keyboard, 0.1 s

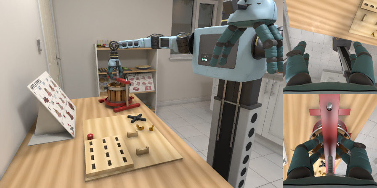R -187 238 1222, 1 100 -1, 80 0 60, 27, tips 19 -21 131, 19 22 131, -19 22 131, -19 -21 131. L 233 45 398, 0 100 0, -51 0 86, 112, tips 19 66 131, 19 -66 131, -19 -66 131, -19 66 131. Base. Camera 1212, 0 28 96, 100 0 0

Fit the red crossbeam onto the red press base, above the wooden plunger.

R> z6 thumb 0 -3 0 index 0 2 0 middle 0 3 0 ring 0 -3 0
